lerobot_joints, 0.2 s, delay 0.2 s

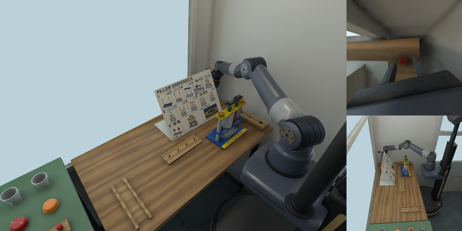R joints 25 78 28 13 60 -44, 730 -265 50, 30 7 -95, 24 -97 0, 44. Torso joints 527. Base. Camera -45 682 778, 62 -49 -62, -64 -77 -3
{"j1.pos": 25.0, "j2.pos": 78.0, "j3.pos": 28.3, "j4.pos": 12.8, "j5.pos": 60.1, "j6.pos": -43.7, "grip.pos": 40, "t1.pos": 526.6, "forward.pos": 0.0, "left.pos": 0.0, "turn_left.pos": 0.0}

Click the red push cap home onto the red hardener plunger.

{"j1.pos": 24.8, "j2.pos": 79.1, "j3.pos": 28.6, "j4.pos": 13.1, "j5.pos": 58.8, "j6.pos": -43.9, "grip.pos": 40, "t1.pos": 526.5, "forward.pos": 0.0, "left.pos": 0.2, "turn_left.pos": 0.0}
